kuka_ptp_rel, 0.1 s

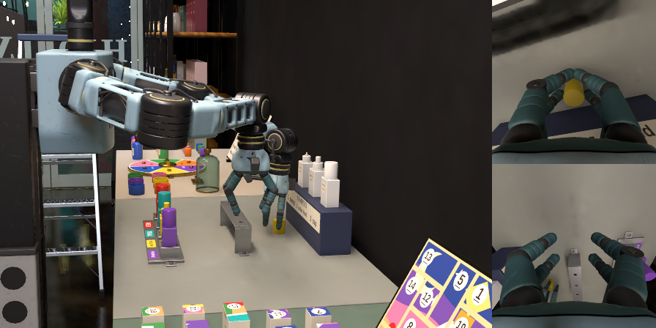R joints 74 63 -79 117 -98 90 58, 424 -238 148, 0 1 -100, -100 7 0, 48, tips 18 -32 131, 19 32 131, -19 31 131, -19 -31 131. L joints 78 4 -101 49 -89 77 120, 543 39 32, -8 2 -100, 27 96 0, 0, tips 19 6 131, 19 -7 131, -19 -23 131, -19 23 131. Torso joints 800. Base. Camera 141 -1652 523, 19 96 -19, 98 -19 2

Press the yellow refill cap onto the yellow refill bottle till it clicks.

R: GRIP(47.5)
L: PTP_REL {A1 1.02, A2 0.80, A3 0.24, A4 1.82, A5 0.20, A6 0.85, A7 0.14}
